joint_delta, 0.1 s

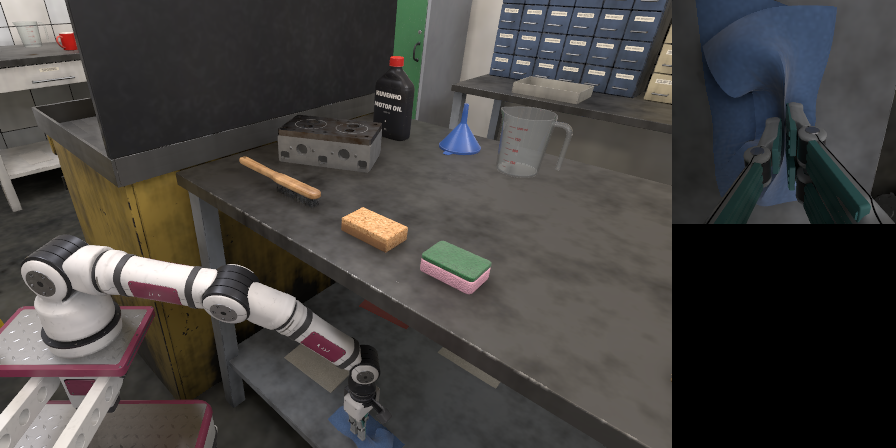R joints 102 86 14 47 -18 48 -134, 287 -673 256, 1 0 -100, -70 71 -1, 3. Torso joints 20. Camera -402 -585 1281, 86 -2 -50, -2 -100 1

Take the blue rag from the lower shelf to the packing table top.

R521480514549504452488503
